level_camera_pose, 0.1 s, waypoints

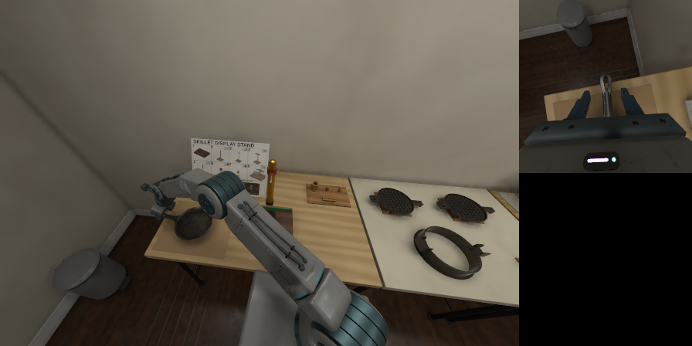R -456 712 443, -44 89 10, 23 0 97, 56. Base. Camera 791, 0 71 70, 100 0 0
R386678361456589510523500597056 B500500500

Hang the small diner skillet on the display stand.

R384679362455589511523500597056 B501500500
